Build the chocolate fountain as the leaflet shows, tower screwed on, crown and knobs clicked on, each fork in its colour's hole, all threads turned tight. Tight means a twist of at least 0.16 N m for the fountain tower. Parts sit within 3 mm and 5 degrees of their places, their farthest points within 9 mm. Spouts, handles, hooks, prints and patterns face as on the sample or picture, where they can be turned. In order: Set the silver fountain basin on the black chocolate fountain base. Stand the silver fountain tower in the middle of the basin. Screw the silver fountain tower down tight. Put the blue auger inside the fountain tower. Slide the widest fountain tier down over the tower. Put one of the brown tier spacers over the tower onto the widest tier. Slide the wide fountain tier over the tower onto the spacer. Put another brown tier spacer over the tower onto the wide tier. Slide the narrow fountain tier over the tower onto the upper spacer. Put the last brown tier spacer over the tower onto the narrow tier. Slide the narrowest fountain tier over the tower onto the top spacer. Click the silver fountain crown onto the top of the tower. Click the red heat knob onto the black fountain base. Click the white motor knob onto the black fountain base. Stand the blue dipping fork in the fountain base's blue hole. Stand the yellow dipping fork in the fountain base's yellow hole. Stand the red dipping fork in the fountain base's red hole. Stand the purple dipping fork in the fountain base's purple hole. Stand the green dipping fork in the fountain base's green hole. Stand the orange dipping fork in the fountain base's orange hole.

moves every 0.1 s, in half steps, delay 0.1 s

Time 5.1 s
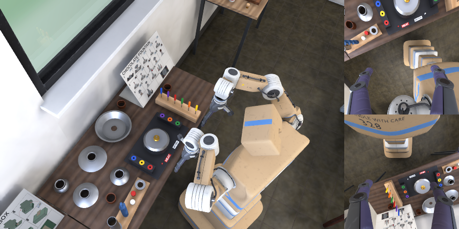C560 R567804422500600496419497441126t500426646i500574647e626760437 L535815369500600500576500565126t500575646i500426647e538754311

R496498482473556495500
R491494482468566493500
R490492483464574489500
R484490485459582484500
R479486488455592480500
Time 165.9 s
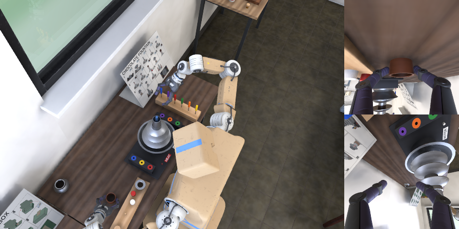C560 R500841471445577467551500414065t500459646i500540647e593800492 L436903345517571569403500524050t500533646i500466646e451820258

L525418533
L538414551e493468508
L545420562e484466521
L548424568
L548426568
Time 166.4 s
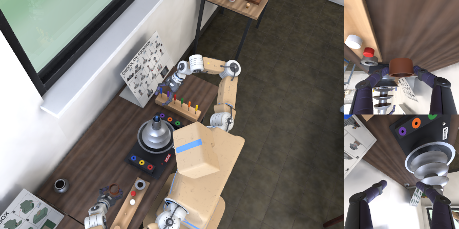C560 R500841471445577467551500414065t500459646i500540647e593800492 L443884355516571569403500524050t500533646i500466646e451813258

L551426569
L551426569
L551426569
L550426567e481450562
L550426567e486446569
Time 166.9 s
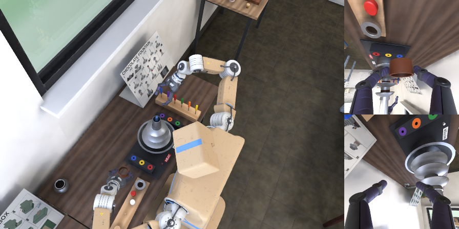C560 R500841471445577467551500414065t500459646i500540647e593800492 L455866373516571569403500524050t500533646i500466646e445804270

L547428566e492446571
L548426568e497444572
L548426568e504442573
L549426565
L549428565
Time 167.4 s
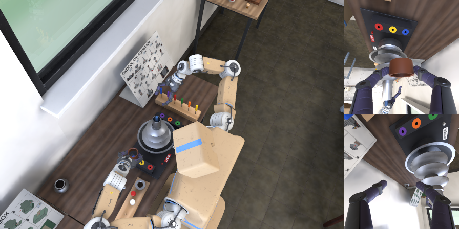C560 R500841471445577467551500414065t500459646i500540647e593800492 L467849389517571569403500524050t500533646i500466646e444789289

L550426567
L548426568
L548426563
L548428563e540456565
L550432567e545458567
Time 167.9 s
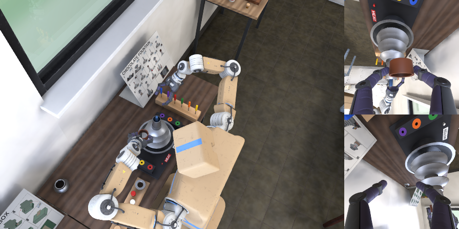C560 R501841471445577467551500414065t500459646i500540647e593800492 L481829409517571568403500524050t500533646i500466646e451776308

L549438570e549466570
L547458566e544478568
L543480557e536490561
L532494543e524498546
L520498524
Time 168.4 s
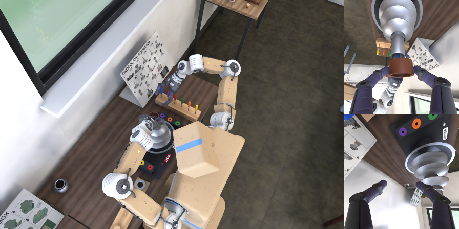C560 R501841471445577467551500414065t500459646i500540647e593800492 L492817425517571568403500524050t500533646i500466646e464768325

L509498509
hold
L500498496
hold
hold
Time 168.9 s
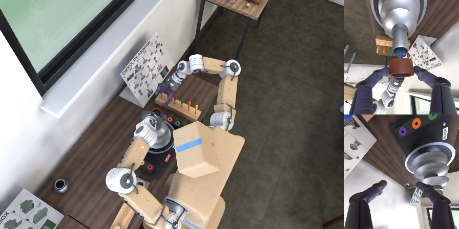C560 R501841471445577467551500414065t500459646i500540647e593800492 L496816430517571569403500524050t500533646i500466646e466768329

hold
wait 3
L499498494
hold
hold
hold
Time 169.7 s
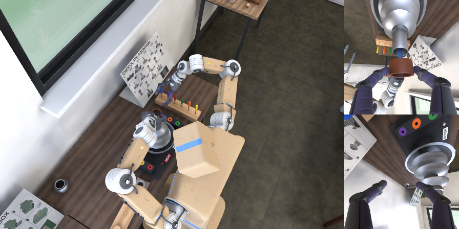C560 R501841471445577467551500414065t500459646i500540647e593800492 L495817430517571569403500524050t500533646i500466646e465768328

L502506495
L502516495
L502528495
L502534495
L502536495
L502536495
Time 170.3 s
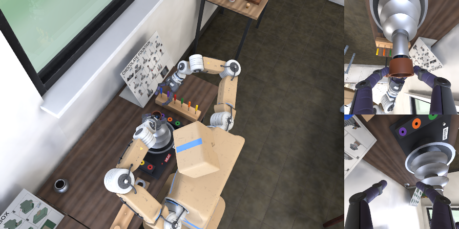C560 R501841471445577467551500414065t500459646i500540647e593800492 L495822429517571569403500524050t500533646i500466646e463770329

L503542496
L503552496
L500556496
L500554496e488526512
L500538496e493518508
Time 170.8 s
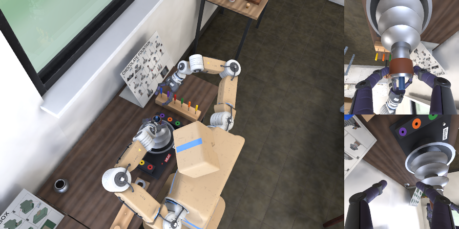C560 R501841471445577467551500414065t500459646i500540647e593800492 L496835430517571569403500524050t500533646i500466646e460776332

L500518496
L500506496
hold
hold
hold
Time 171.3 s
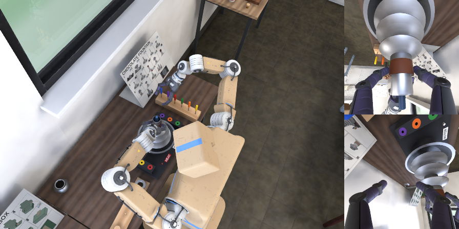C560 R501841471445577467551500414065t500459646i500540647e593800492 L496840429517571569403500524050t500533646i500466646e459779333

Lt500497500i500504500
Lt500501500i500501500
Lt500502500i500498500
Lt500504500i500496500
Lt500511500i500490500
Lt500512500i500489500
Lt500508500i500492500
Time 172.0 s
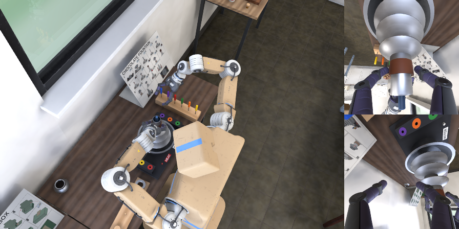C560 R501841471445577467551500414065t500459646i500540647e593800492 L495840429517571569403500524057t500537646i500463647e459779333

hold
Lt500501500
hold
L500492491
L498484483
L493468468
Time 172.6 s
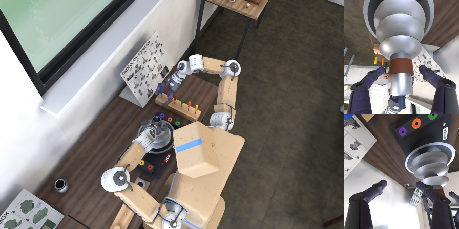C560 R501841471445577467551500414065t500459646i500540647e593800492 L495840429517571569403500524077t500547646i500454647e459778332

L487454449500494500500
L467460436500486500500
L442488435500478500500
L421516438500472500500e476504441
L414534446500472500500e475514448
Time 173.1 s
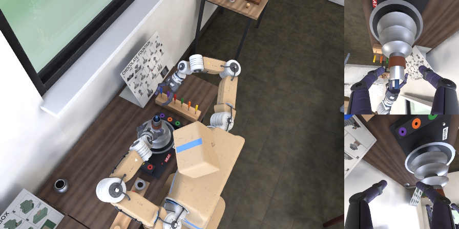C560 R501841471445577467551500414065t500459646i500540647e593800492 L490833419512570570402500517077t500547646i500454647e455774319

L416540454500472500500
L413544453500472500500
L413544453500472500500
L412544451500472500500
L413542453498474501500
